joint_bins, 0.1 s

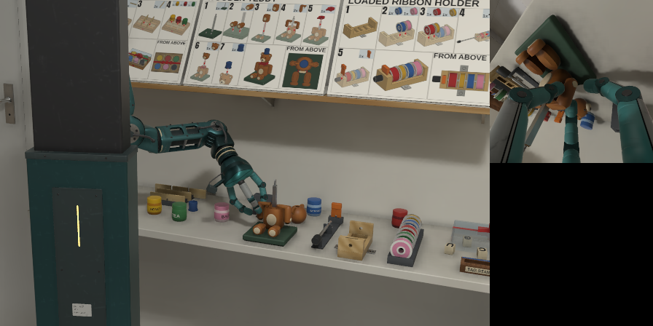R joints 58 3 88 -53 -86 -54, 176 -398 72, 1 -53 -85, 99 14 -7, 28, tips 0 -20 153, 25 14 152, -16 9 153. Torso joints 758. Base. Camera -1573 -461 641, 97 6 -24, 6 -100 2

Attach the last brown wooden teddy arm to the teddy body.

128 128 127 128 128 129 23 128 128 128 128 128 128 128 128 128 128 128 128 128
